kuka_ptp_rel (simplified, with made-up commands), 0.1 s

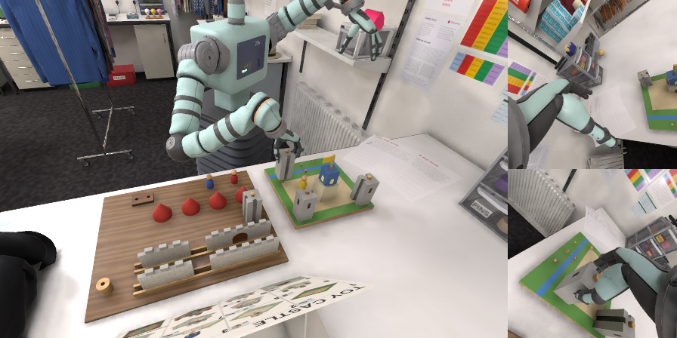R joints 19 46 0 120 106 -111 19, 401 -261 1088, -1 -1 -100, 61 79 -1, 40, tips 14 13 104, 17 65 105, 3 65 105. L joints 126 42 -86 92 121 -96 106, 468 -6 1354, 0 0 -100, -100 0 0, 81, tips 13 10 103, 18 -89 104, 3 -90 105. Torso joints 379. Base. Camera 666 -845 1567, -42 64 -65, 82 58 4

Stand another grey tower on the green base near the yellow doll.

R: PTP_REL {A1 -0.54, A2 -0.53, A3 -0.02, A4 -0.27, A5 -0.78, A6 0.36, A7 -0.89}
R: GRIP(25.0)
